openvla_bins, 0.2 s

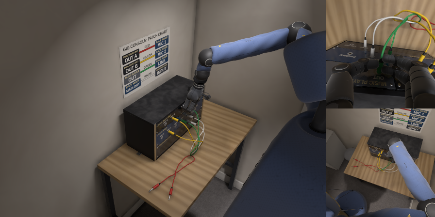R 158 10 1532, -17 74 66, -55 48 -68, 5, tips 0 -15 158, 15 12 159, -15 12 159. Base. Camera 1861, 1 -82 -58

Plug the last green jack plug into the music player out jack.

125 127 130 128 128 128 0 128 128 128 128 128 128 128 128 128 128 128 128
